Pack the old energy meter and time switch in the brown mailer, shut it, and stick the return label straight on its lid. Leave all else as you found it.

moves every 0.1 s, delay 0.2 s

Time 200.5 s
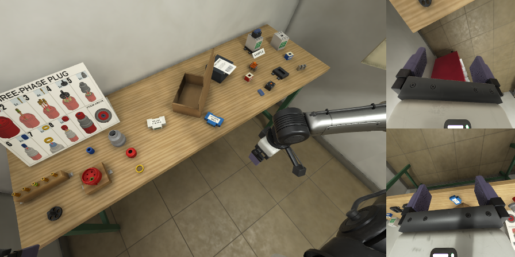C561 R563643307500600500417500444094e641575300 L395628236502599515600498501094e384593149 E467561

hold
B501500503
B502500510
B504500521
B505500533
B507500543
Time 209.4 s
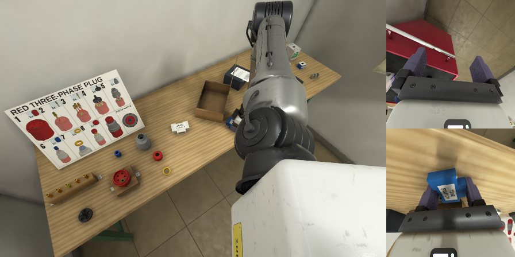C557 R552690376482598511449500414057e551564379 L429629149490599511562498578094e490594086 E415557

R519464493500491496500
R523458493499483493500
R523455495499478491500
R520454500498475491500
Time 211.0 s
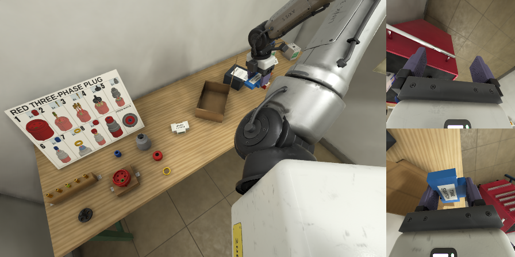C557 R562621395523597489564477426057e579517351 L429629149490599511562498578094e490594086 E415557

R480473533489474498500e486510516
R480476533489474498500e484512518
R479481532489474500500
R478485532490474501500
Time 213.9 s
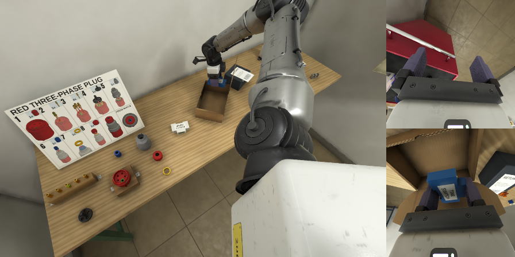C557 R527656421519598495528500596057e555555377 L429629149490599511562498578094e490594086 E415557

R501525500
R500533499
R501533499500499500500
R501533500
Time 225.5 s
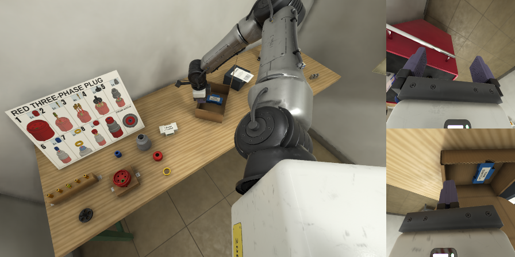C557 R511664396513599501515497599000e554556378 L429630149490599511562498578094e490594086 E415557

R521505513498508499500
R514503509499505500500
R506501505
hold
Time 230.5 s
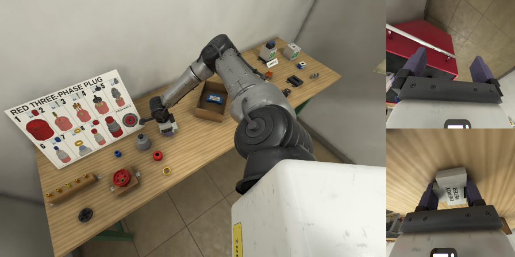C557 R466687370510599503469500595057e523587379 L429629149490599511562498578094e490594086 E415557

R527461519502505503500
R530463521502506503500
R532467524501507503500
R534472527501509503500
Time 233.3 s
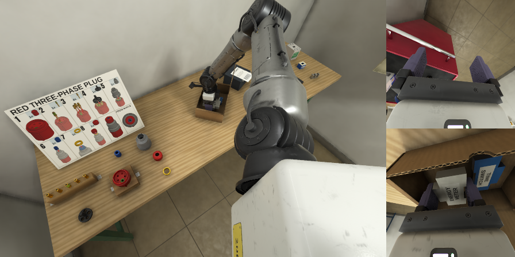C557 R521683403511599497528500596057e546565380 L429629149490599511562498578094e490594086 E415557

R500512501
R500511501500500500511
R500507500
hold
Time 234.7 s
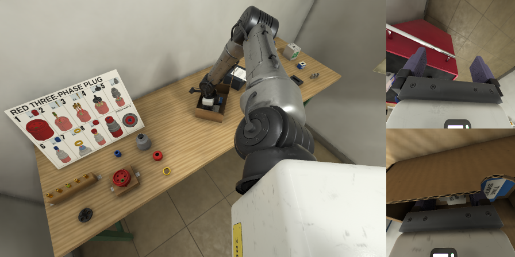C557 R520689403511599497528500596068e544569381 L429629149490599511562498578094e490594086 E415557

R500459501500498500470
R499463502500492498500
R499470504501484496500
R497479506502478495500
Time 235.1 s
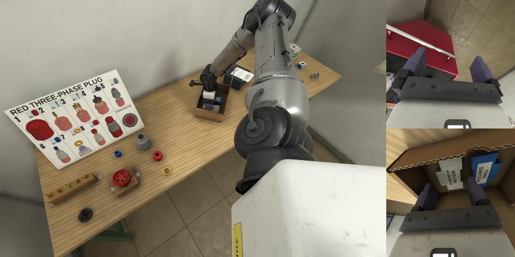C557 R520671403512599498523499597066e553558378 L429629149490599511562498578094e490594086 E415557

R497485507502475494500
R496489507502474494500
R496491508502474495500
R495493509502474495500
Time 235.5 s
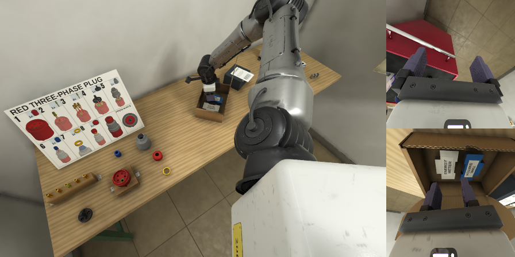C557 R519664406519598506489496599038e554554378 L429629149490599511562498578094e490594086 E415557

R495495509502474495500
R494496510502473496500
R494497511503473496500
R493498512503474496500
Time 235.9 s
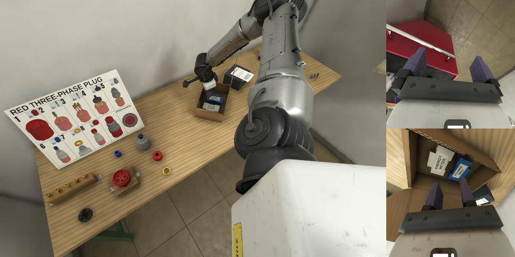C557 R517662409521596515456495590038e553554378 L429629149490599511562498578094e490594086 E415557

R492500513502474496500e499504501
R491500514502474496500
R491501515503474496500
R491501515503474496500
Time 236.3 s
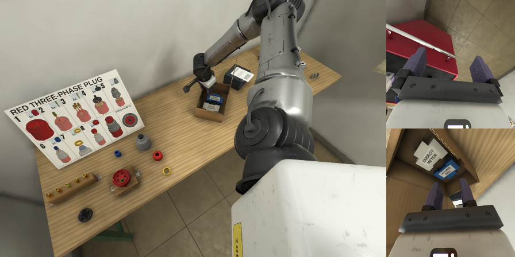C557 R514661415518594528422496563038e552555378 L429629149490599511562498578094e490594086 E415557

R492502515503476496500
R494501512502481497500
R495501508501487498500
R497500505501494499500
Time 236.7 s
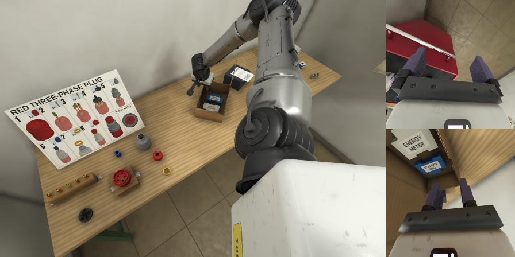C557 R511662421513592536407499536038e550556379 L429629149490599511562498578094e490594086 E415557

hold
hold
hold
R500513502500499501500
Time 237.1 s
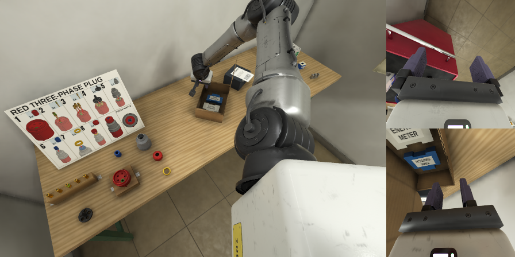C557 R510662423511592538404500528038e550556379 L429629149490599511562498578094e490594086 E415557

R500524505
R500528505499499500500
R500524504
R500520504
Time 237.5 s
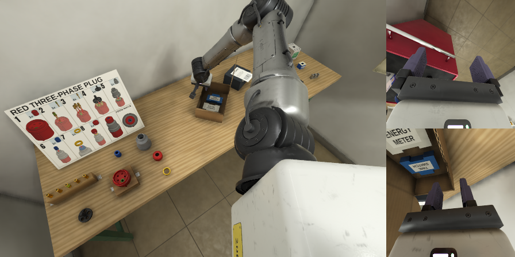C557 R510670424510592537404500527038e546561380 L429629149490599511562498578094e490594086 E415557

R500518503
R500517502
R500516502
R501510502
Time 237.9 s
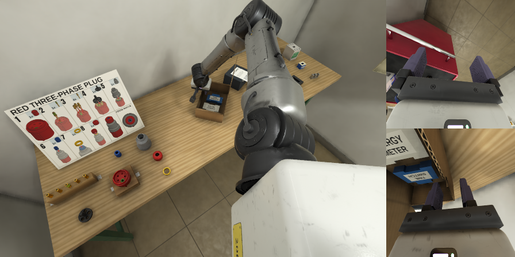C557 R510679425510592537404500527038e542568381 L429629149490599511562498578094e490594086 E415557

hold
R500500500
R500500500500500500462
hold
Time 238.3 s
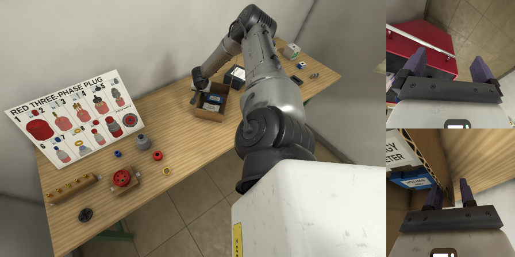C557 R510680426510592537404500527038e541570381 L429629149490599511562498578094e490594086 E415557

hold
hold
hold
hold
hold
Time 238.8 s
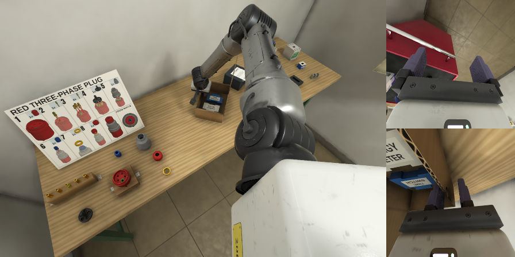C557 R510680426510592537404500527023e541570381 L429629149490599511562498578094e490594086 E415557

hold
R499499498
R493499488500502500500
R488498477500504500500
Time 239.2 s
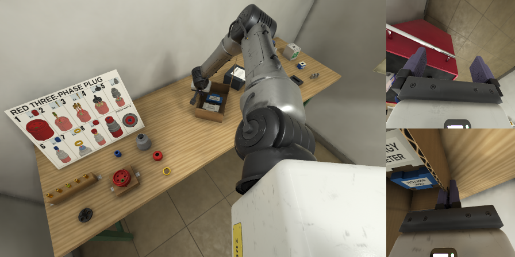C557 R510680426510592537404500527003e541569381 L429629149490599511562498578094e490594086 E415557

R483499469500505500500
R483499468500505500500
R483500467500506500500
R483499467500506500500
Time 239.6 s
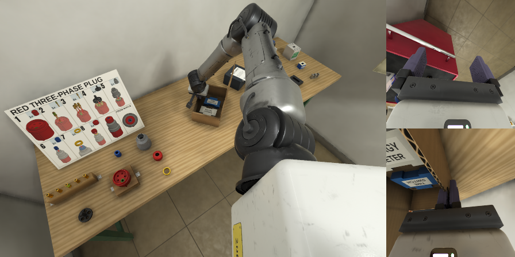C557 R505680416512592537405499532003e541569381 L429629149490599511562498578094e490594086 E415557

R483500466500506500500
R483500467500505499500
R483499467499505499500
R483499467499506500500
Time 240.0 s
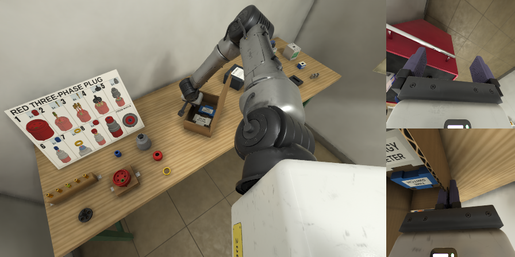C557 R497680400515592536409500540003e539572381 L429629149490599511562498578094e490594086 E415557

R483500467500506500500
R484500468500505500500
R486500471500504500500
R489501478500504500533
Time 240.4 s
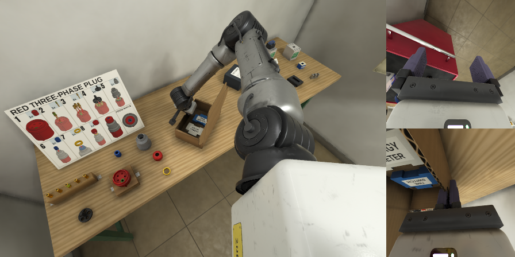C557 R490680386518592534412500548003e535576381 L429629149490599511562498578094e490594086 E415557

R494501487
hold
R500500500
hold
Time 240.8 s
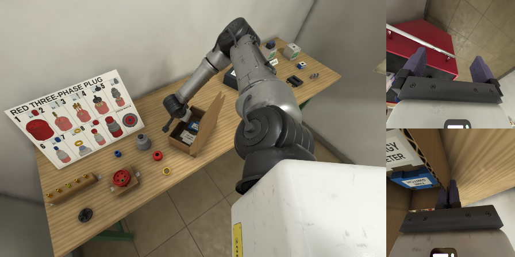C557 R487680380519592534414500551003e533579381 L429629149490599511562498578094e490594086 E415557

hold
hold
hold
hold
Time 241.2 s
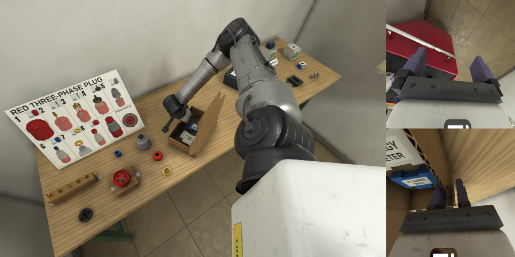C557 R487680380519592534414500551034e533579381 L429629149490599511562498578094e490594086 E415557

hold
R500491500
R500482500
R500477501
R500479500
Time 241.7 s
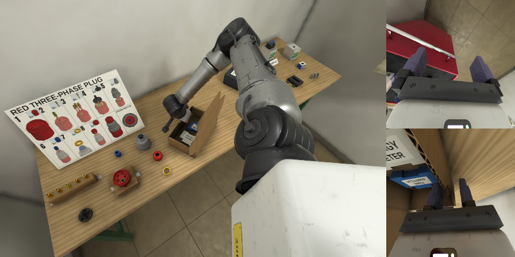C557 R487676380519592534414500551036e534576381 L429629149490599511562498578094e490594086 E415557

R500484500
R500489500
R500494500
hold
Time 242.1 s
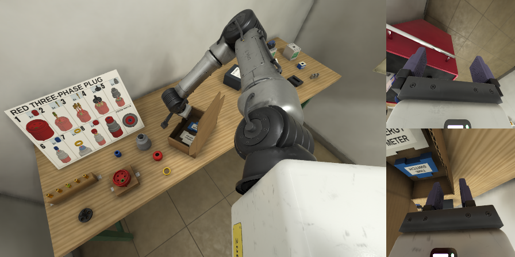C557 R487669380519592534414500551036e537572381 L429629149490599511562498578094e490594086 E415557

hold
R500500500
R500496500e501497500 L500496500e500496500
R500490500e501491500 L500490500e500490500
R500483500e500483500 L500482500e500483500
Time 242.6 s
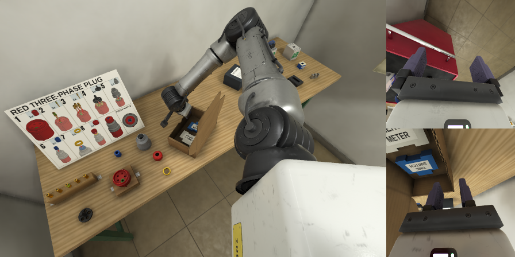C557 R487669380519592534414500551036e537572381 L429629149490599511562498578094e490594086 E415557

R500477500e501478500 L500477500e500479500
R500473500e502476500 L500474500e499477500
R500475500e501477500 L500476500e499478500
R500479500e500479500 L500478500e500479500
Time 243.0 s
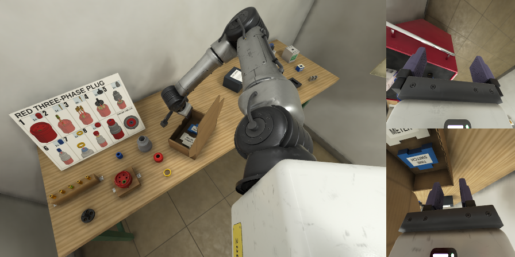C557 R490668382519592534414499551036e541571382 L432629151490599511563498578094e493593087 E415557

R500480500e500480500 L500480500e500480500
R500481500e500481500 L500481500e500480500
R501481500e500481500 L500481500e500481500
R500481500e500481500 L500481500e500481500
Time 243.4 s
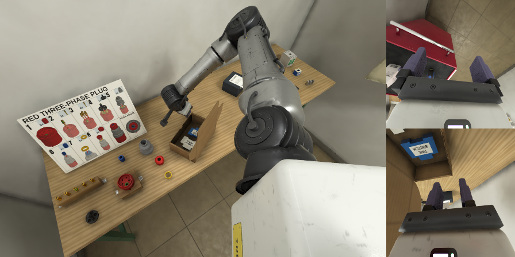C557 R488665382519592534413499550036e539569384 L432626151490599511562498579094e493591088 E415557

R500481500e499481500 L500481500e500481500
R500481500e499481500 L500481500e500481500
R500482500e500481500 L500482500e500481500
R500482500e500482500 L500482500e500481500
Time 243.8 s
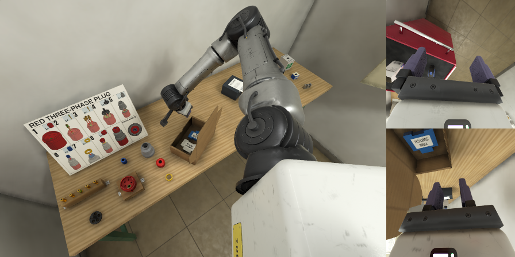C557 R490664381519592534413500550036e541568382 L435625149490599511561498579094e497590086 E415557

R500485500e498484500 L500485500e501482500
R500492500e497489500 L500492500e501487500
hold
hold
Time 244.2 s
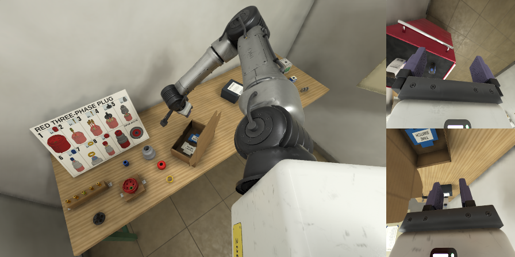C558 R490667380519592534414500551036e540570381 L432627149490599511562498578094e493592086 E415557

hold
hold
hold
B501498496
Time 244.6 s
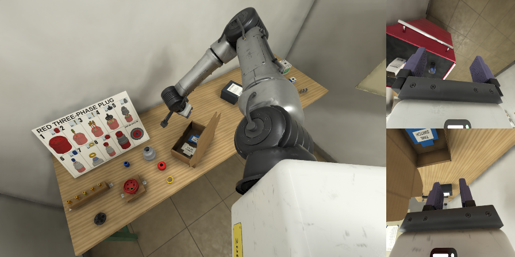C557 R490667380519592534414500551036e541571380 L432628149490599511563498578094e493593085 E415557

B505494487
B510488474
B514482462
B519478451
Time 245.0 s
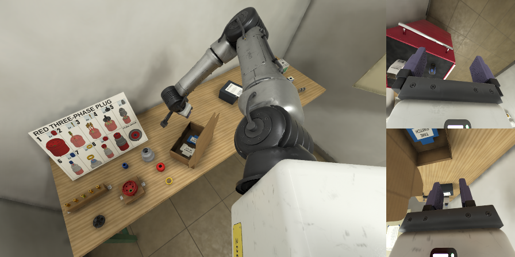C558 R491670385520592533415500552036e541573385 L428630155490599511564498577094e488595091 E415557

B523475441
B527472433
B531471427
B534472423
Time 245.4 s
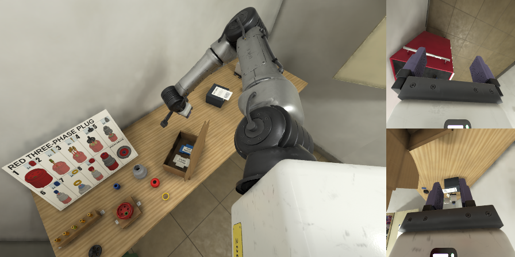C557 R494670387521592532417500556036e544573385 L423630160490599511567498574094e481595093 E415557

B536473420
B536476420
B536479421
B534483425
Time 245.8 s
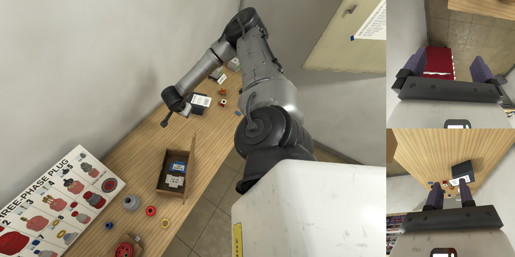C557 R498669389522592532419499558036e545572384 L419629164491599512569498572094e479594092 E415557

B532486431
B528489438
B524492447
B518495458
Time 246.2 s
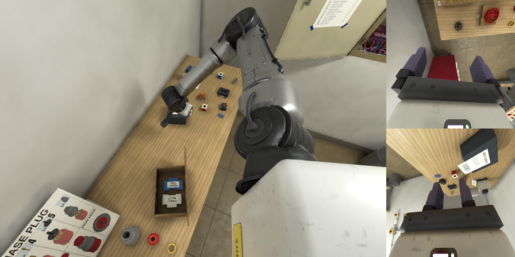C558 R493672384520592533416499554036e544575382 L426632155490599511566498575094e484597089 E415557

B513497470
B508499482
hold
hold
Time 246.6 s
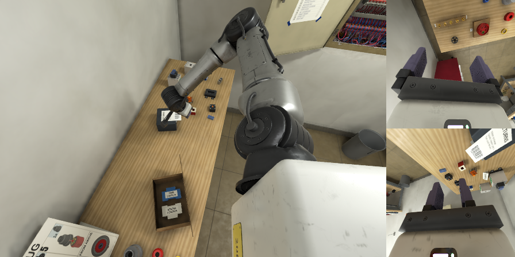C558 R486669380519592534414499551036e537573381 L428630149490599511562498578094e489595086 E415557

hold
hold
hold
hold
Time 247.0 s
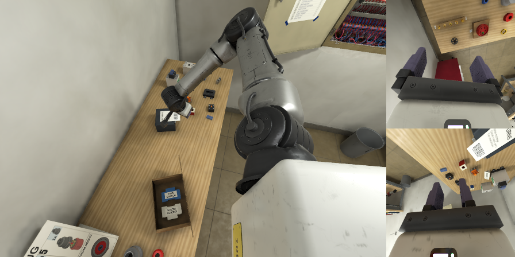C558 R485669380519592534413500550036e535573381 L430630148490599511562498579094e492594085 E415557

R498502488490497502508 L491512510506503499460
R497504475480493504500 L483524520513505497460
R496503469476490505500 L481534532520506496460
R496501467475489505500 L486536538523505496500
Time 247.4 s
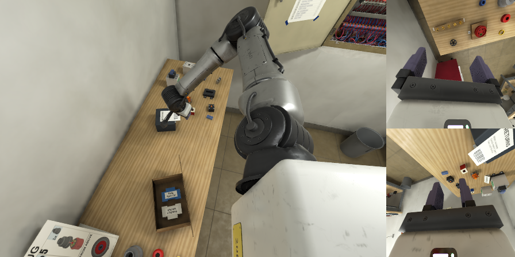C558 R484670373514597518410505544036e536571381 L425636154493597523565487575093e489599088 E415557

R495501464475489505500 L497536544525503497460
R496500464475488505500 L508533547525502500465
R497499462475488505500 L519528547523501504500
R497498462475487505500 L527523545521500507500
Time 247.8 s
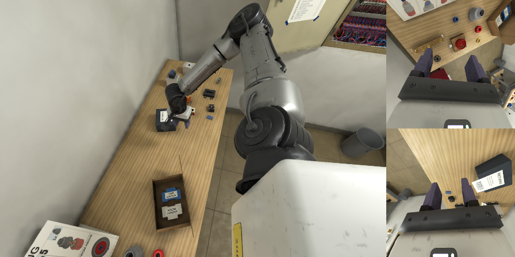C558 R483671360508599489404511528044e538570381 L424649169498586552568463564061e489613094 E415557

R497497461475487504500 L534519544519500509500
R498496460475487504500 L537517542517501511500
R499495460475487504500 L540515540516502512500
R499494460476487504500 L541514539515502512500
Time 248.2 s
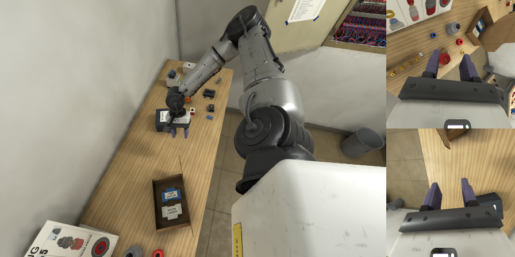C558 R482669344507589456401511505044e536572381 L437658188489568573573456552044e500623097 E415557

R499493461477487504500 L541513538513502512500
R499493464478488504500 L542512538512503513500
R500495473483491503500 L543512536512503513500
R501496481488494502500 L544512536511503513500
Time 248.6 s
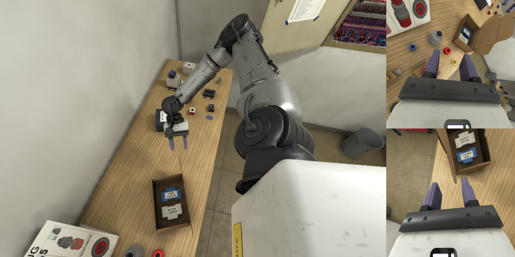C558 R481666326514568428402503483044e531578381 L456664206480547586584463540044e514633101 E415557

R501498491494497501500 L543512535510503513500
R500499497 L543512535510503513500
L543513534509503513500
L544512534509503512500
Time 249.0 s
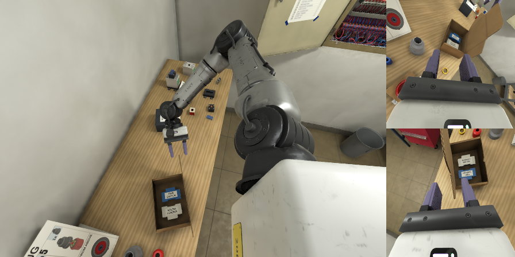C558 R482666323517563424402500479044e529581380 L472668219477531592591473532044e525640108 E415557

L541511533508503511500
L537511530506503510500e465506508
L538512529505503510500
L541512531506503510500
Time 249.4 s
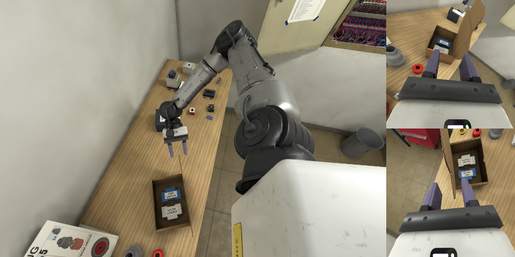C558 R482666323516563424402500479044e529581380 L489673233476517596595485527044e520644113 E415557

L541512531506503510500
L536510527505502508500
L527508520504502506500
L519506514502502504500
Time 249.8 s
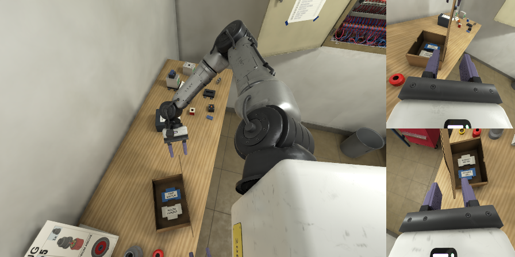C558 R482666323516563424402500479044e529581380 L505678246477506597597497523044e514650123 E415557

L510504508501501502500
hold
hold
L500500500
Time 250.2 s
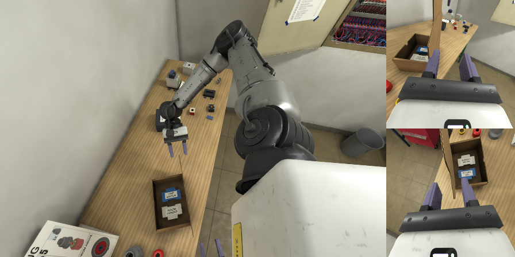C558 R482666323516563424402500479044e530581380 L511680250479503598598500521044e515653127 E415557

hold
hold
R500501498
R502507491
R504512484500499500482
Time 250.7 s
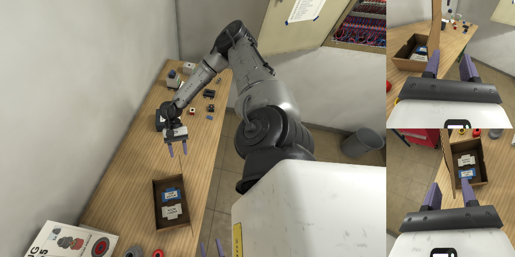C558 R482666322516563424402500479044e529581380 L511680250479503598598500521044e515653127 E415557

R505514480
R504514482
R504513484
R504513485
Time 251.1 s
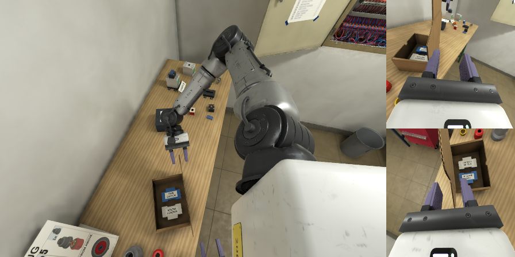C558 R484672315517563424402500478027e527585380 L511680250479503598598500521044e515653127 E415557

R503512485
R503511486
R502507492
hold
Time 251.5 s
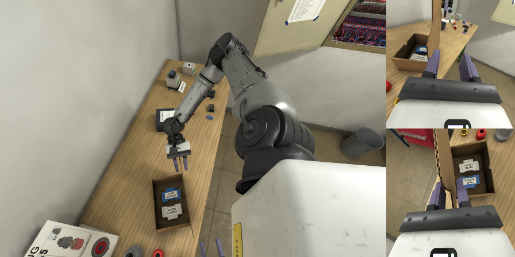C558 R485676309517563424402500478026e525590379 L511680250479503598598500521044e515653127 E415557

hold
R500499500500500500474
hold
hold
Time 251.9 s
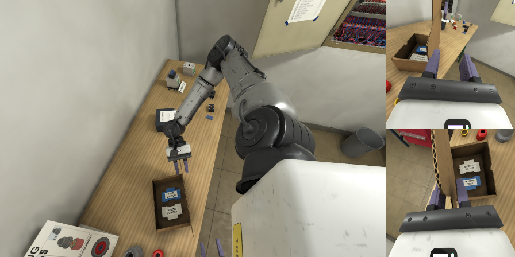C558 R485677309517563424402500478025e524591378 L511680250479503598598500521044e515653127 E415557

hold
hold
hold
L499501502
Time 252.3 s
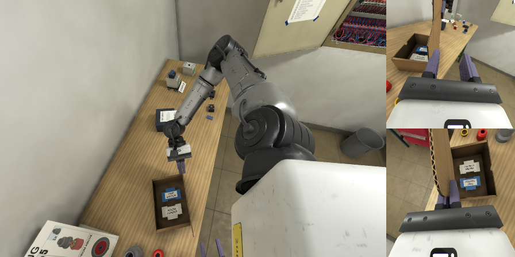C558 R485677309517563424402500478003e524591378 L511680250479503598598500521044e515653127 E415557

L493505510
L487509519500500501500
L481509518
L478506512
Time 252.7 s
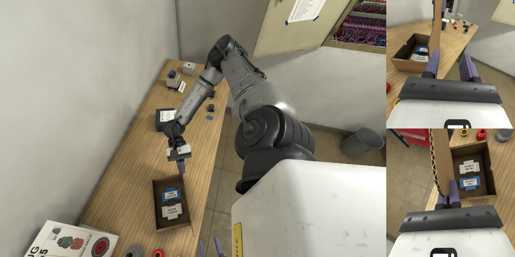C558 R485677309517563424402500478003e524591379 L507682255479502598598500521044e513654131 E415557

L475503505
L475501505
L476500509
L478500514
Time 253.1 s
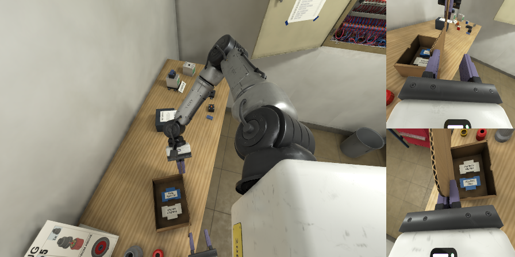C558 R485677309516563424402500479003e524590378 L499683257479502598598500521044e506655135 E415557

L483500519
L487500523
L491499524
L494499524499500500484
